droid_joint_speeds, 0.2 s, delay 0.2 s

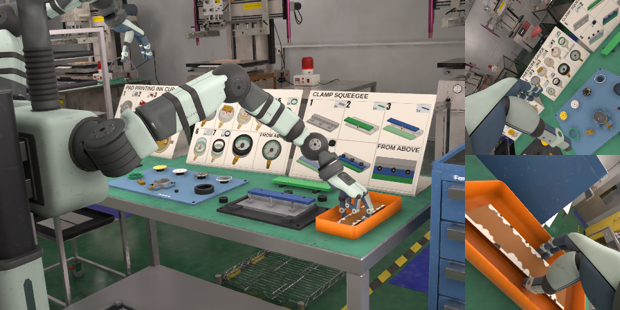R joints 120 24 -3 73 45 -17 44, 531 -538 817, 6 -2 -100, -2 -100 2, 43, tips 12 10 105, 20 65 106, 5 65 105, -9 36 47. L joints 170 17 56 86 75 -42 -28, 442 123 1218, 0 0 -100, -100 0 0, 81, tips 13 10 103, 18 -89 104, 3 -89 105, -11 -90 102. Torso joints 627. Base. Camera -610 -1126 1298, 74 63 -24, 64 -77 -6

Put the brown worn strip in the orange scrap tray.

[0.06, -0.01, -0.02, 0.01, 0.02, -0.03, -0.03, 0.38, 0.000, -0.022, 0.004, 0.000, 0.023, -0.002, 0.000, 0.027, 0.000, 0.000, 0.000, 0.000, 0.00, 0.00, 0.00, 0.00, 0.00, 0.00, 0.00, 0.00, 0.000, 0.000, 0.000, 0.000, 0.000, 0.000, 0.000, 0.000, 0.000, 0.000, 0.000, 0.000, 0.000, 0.000, 0.000, 0.00]
